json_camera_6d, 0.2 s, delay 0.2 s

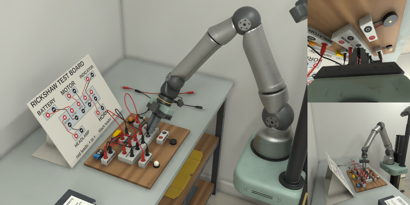R -16 108 1582, -45 88 16, 61 44 -66, 10. Camera 1048, -2 -83 -56
{"arm": {"position": [-0.016, 0.108, 1.582], "rotation": [0.646, 0.196, 0.738, 0.615, 0.439, -0.655], "gripper": 0.010}}

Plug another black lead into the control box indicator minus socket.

{"arm": {"position": [-0.016, 0.121, 1.591], "rotation": [0.648, 0.193, 0.737, 0.614, 0.439, -0.655], "gripper": 0.000}}
